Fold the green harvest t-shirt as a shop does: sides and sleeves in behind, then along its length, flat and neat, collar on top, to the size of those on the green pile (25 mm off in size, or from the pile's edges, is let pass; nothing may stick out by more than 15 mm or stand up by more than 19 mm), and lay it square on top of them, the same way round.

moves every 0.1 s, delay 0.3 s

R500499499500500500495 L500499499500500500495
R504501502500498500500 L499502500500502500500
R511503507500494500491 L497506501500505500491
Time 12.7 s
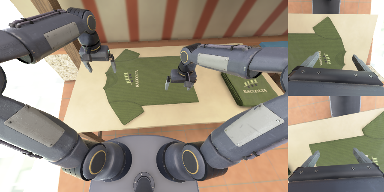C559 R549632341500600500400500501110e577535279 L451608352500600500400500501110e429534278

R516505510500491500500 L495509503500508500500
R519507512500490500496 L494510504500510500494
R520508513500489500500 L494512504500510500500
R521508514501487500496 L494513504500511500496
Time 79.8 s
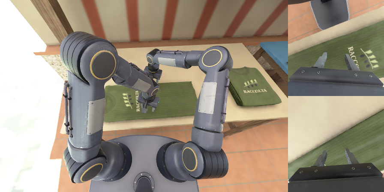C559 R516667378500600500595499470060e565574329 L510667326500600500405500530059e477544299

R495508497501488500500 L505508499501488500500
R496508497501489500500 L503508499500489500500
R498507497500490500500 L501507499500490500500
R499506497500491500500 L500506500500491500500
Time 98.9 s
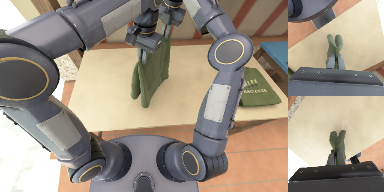C559 R529584386492599506582510444007e562554315 L500584344492600505418491556008e454532282

R509497504502511502500 L494498518502511502500
R508498505502512502500 L494498519502512502500
R507498505502512502500 L494498520502512502500
R507498504502511502500 L495498520503511502500
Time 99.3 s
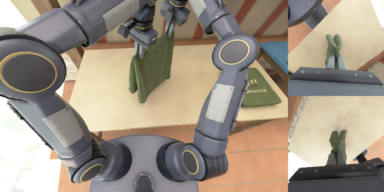C559 R532584388490599509572514432007e565554314 L497584351491599509428488568008e455533284

R507498504503512502500 L495498520503511502500
R507498504503511502500 L496498519503511502500
R506498504503511501500 L495498521503511502500
R505498505503511501500 L496499521503511501500
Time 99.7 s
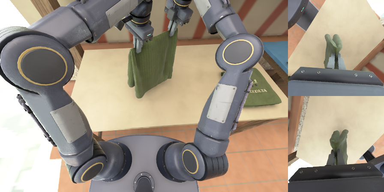C559 R536584391489598515557518420007e567553313 L495584362490598514443483580008e457535290

R504498505503510502500 L497499521503510501500
R505498504503510502500 L497498520503510501500
R505498505503510501500 L497498520504510501500
R504498505503509501500 L498498520504509501500
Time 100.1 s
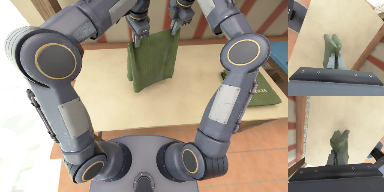C559 R539583394490597521543523413007e569552311 L493583371490598520457478587008e458537294

R502498505503509501500 L498499519503509501500
R503499505503509501500 L499499519503509501500
R503499505503508501500 L499499518504508501500
R503498504503508501500 L499499517504507501500
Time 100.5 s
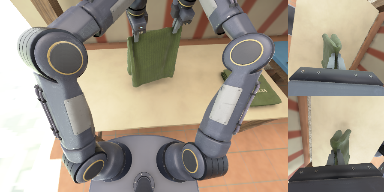C559 R541583396491596526530528409007e570551310 L493583381492596525470473591007e459540299

R502498504503507500500 L499499516503507501500
R502498504503507500500 L499499516503507501500
R501499505503506501500 L500499515503507500500
R501499504503506501500 L500499514503506500500
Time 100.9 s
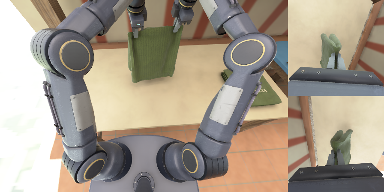C559 R542583399493595530519531407007e570550309 L492583388494595530480469593007e460542302

R501499503503505500500 L499499512502505500500
R501498503502505500500 L500499511502505500500
R500499503502504500500 L500499510503504500500
L500499506
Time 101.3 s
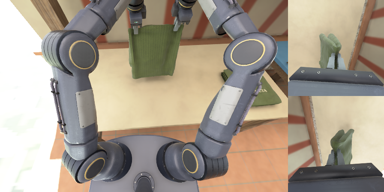C559 R543583401495594535510535407007e569550309 L492583395496594535489465593007e461545306

R500499499501501500500
hold
hold
hold
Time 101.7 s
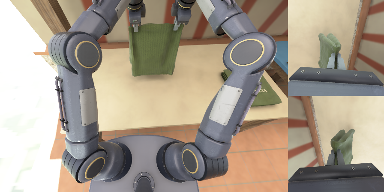C559 R543583403497593538506538408007e569550309 L493583400498593537494463593007e461547309

hold
hold
L499499498500501501500
hold
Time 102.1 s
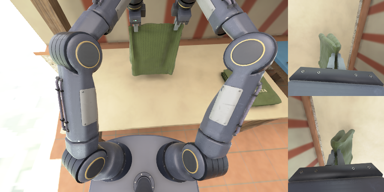C559 R543583403497592538505538408007e569550309 L493583400498593537494463593007e461547309

L500499499500500500500
hold
hold
hold
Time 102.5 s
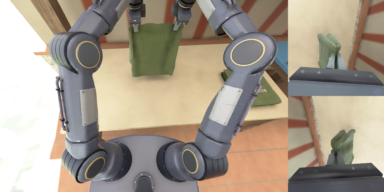C559 R543583403497593538505538408007e569550309 L492583400498593537495463593007e461547309

L499499498
hold
hold
hold
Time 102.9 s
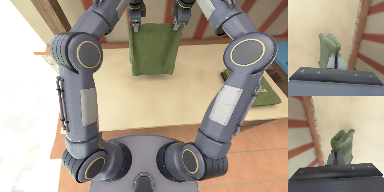C559 R543583403497593538505538408007e569550309 L493583400498593537494463593007e462548309

hold
hold
hold
hold
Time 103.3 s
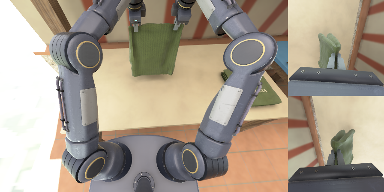C559 R543583403497593538505538408007e569550309 L492583400498593537494463593007e462547309

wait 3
B500498500
B501493500
B501486500
B502479500
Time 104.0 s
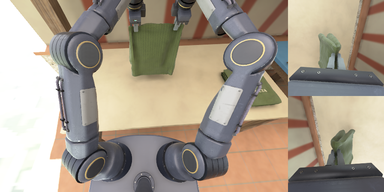C559 R543583403497593538505538408007e569550309 L493583400498593537494463593007e462547309

B503473500
B503467500
B503462500
B504457500
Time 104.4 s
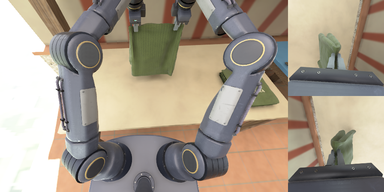C559 R543582403497593538506538408007e571550309 L493583400498593537494463593007e464547309

B505452500
B505447500
B505443500
B505439500
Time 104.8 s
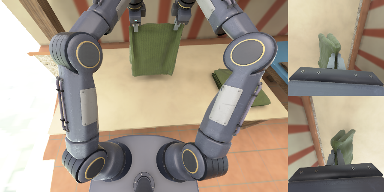C559 R543582403497592538505538408007e572550309 L493583400498593537494463593007e465547309

B506436500
B506432500
B506431500
B506429500
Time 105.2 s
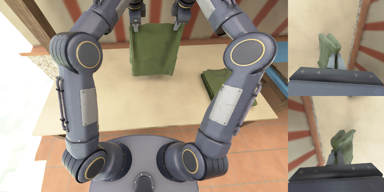C559 R543583403497593538505538408007e573550309 L493583400498593537494463593007e466547309

B507428500
B507428500
B507429500
B506429500
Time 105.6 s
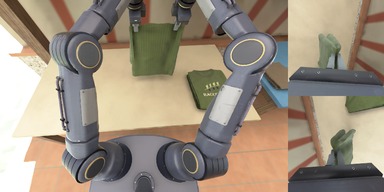C559 R543583403497593538505538408007e569550309 L493583400498593537494463593007e462547309

B506430500
B506432499
B506434500
B506435500
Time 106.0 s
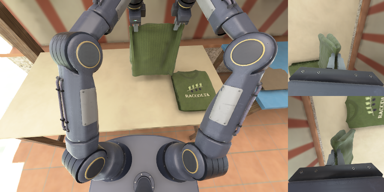C559 R543583403497593538505538408007e573550309 L492583400498593537494463593007e465547309

B506440500
B505444500
B505446500
B504452500
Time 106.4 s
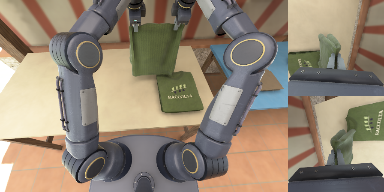C559 R543583403497593538505538408007e571550309 L492583400498593537494463593007e464547309

B504457500
B503462500
B503467500
B503473500
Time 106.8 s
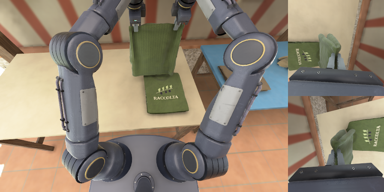C559 R543583403497593538505538408007e571550309 L492583400498593537494463593007e463547309

B502480500
B501485500
B501491500
hold
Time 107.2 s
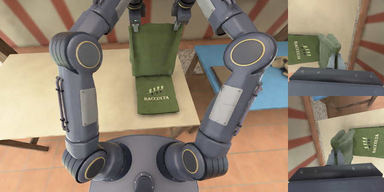C559 R543583403497593538505538408007e569550309 L492583400498593537494463593007e462547309

hold
hold
hold
hold
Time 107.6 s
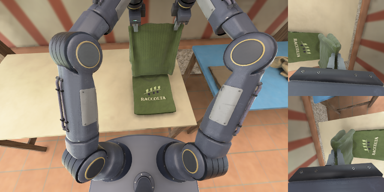C559 R543583403497593538505538408007e569550309 L492583400498593537494463593007e461547309

hold
hold
hold
hold
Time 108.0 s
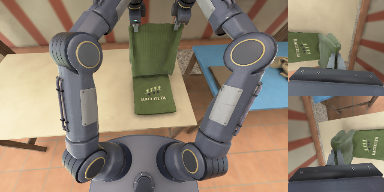C559 R543583403497593538505538408007e569550309 L492583400498593537494463593007e461547309

hold
hold
hold
hold
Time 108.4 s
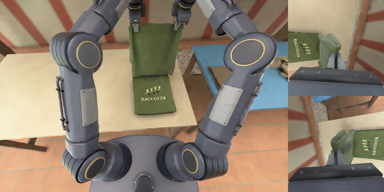C559 R543583403497593538505538408007e569550309 L492583400498593537494463593007e462547309

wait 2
R499500500 L499499499
R498500501500500501500 L499500500501501499500
R497500502 L498501502501501498500
R497500503501499502500 L498500503501501498500
R497501504501499503500 L498501504501501497500
R497501504501499504500 L498501504502502497500
R496501505501498504500 L497501505502502497500
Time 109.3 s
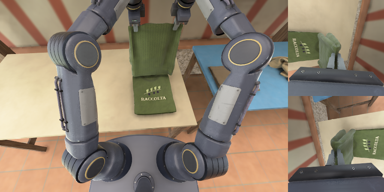C559 R542583404495592538506538408007e569551310 L492583401500593538494462592007e460548309

R496501506501498504500 L497501505501502496500
R496502506501498505500 L497502505501502496500
R496502506501499505500 L497502506502502496500
R496501506501499504500 L498501505502502496500
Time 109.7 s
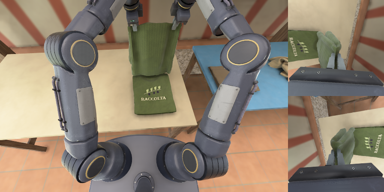C559 R541584407489592539506539408007e569553312 L491584404506592540494461592007e458548310

R496501505501498504500 L498501505501502496500
R496501505501498504500 L497501505501502496500
R497501505501499504500 L497501505502501496500
R497501504501499503500 L497501504502501497500
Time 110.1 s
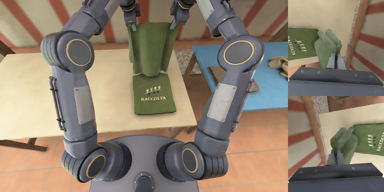C559 R539585410482590539506541409007e570555314 L490585407513590541494459591007e455549311

R497500503501499503500 L498501502501501498500
R498500502501499502500 L499500502501501498500
R499500501501499502500 L499500501501501498500
hold
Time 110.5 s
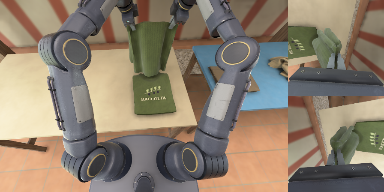C559 R538586412477589539506542409007e570557316 L489586409517589542494458591007e453549311

hold
hold
hold
hold
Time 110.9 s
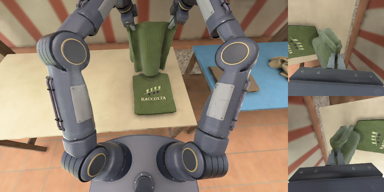C559 R538586413474588540506543410007e570558317 L489586410520588543494458590007e452549312

hold
hold
hold
hold
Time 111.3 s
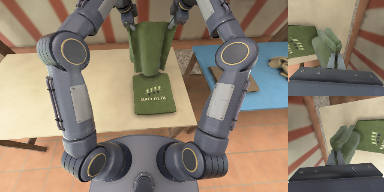C559 R538586413475588540506543410007e570558317 L489586410520588543494457590007e452549312

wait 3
R499499500 L500499500
R499500505502501499500 L499500505502500501500
R499501510503502498500 L499501510503500503500
R499503511504502497500 L499503512504499503500
R500505510505501497500 L499504511505499503500
R500505508505501498500 L499505508504499503500
R500507505504502498500 L499507504503498503500
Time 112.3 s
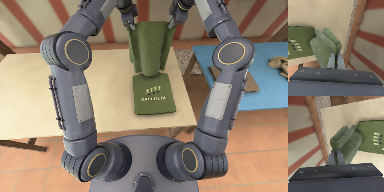C559 R538586416477588542506544411007e568559318 L489587413518588545494455589007e453551313

R501510501502502498500 L499511500502498503500
R501513496501502498500 L499513496501499502500
R501515492501502498500 L500514493500499502500
R500515490 L500515491500499502500
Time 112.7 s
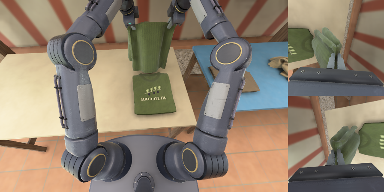C559 R538590420481586548506549413007e568559318 L489590417513586550494451587007e455552314

R501515489500501499500 L500515488
R501513488 L500513487500500501500
R500512485500500499500 L500513485
R501512483 L500512484
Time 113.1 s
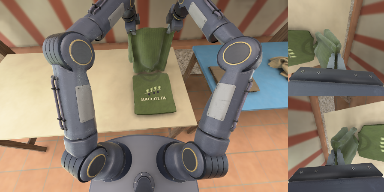C559 R538597417485586549506550414007e572556314 L489597414509586550494450586007e454548311

R502511482 L501511482500500500500
R501511482499500500500 L501511481499500500500
R501511481 L501511481
R501511481 L501512481499500501500
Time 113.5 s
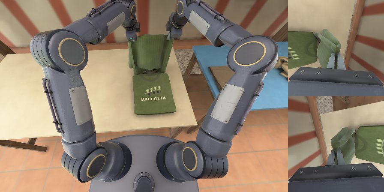C559 R539603411486586549506550413007e576552308 L489603408508586550494450586007e452545306

R501511482 L501511481
R501511482499501499500 L501511482
R501511483 L500511483500499500500
R501511484 L500511484
